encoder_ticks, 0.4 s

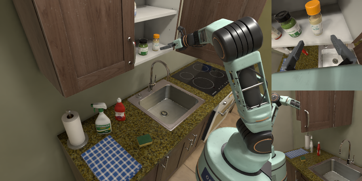R joints 36 29 -83 110 102 55 82, 22 -632 1486, 30 -84 -45, -94 -34 0, 80. Torso joints 371. Camera 671 122 1851, -40 -70 -59, -87 49 1
2453,2376,1099,3303,3211,2670,2985,80,371

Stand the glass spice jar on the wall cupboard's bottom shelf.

2364,2320,1015,3369,3175,2658,2955,80,371
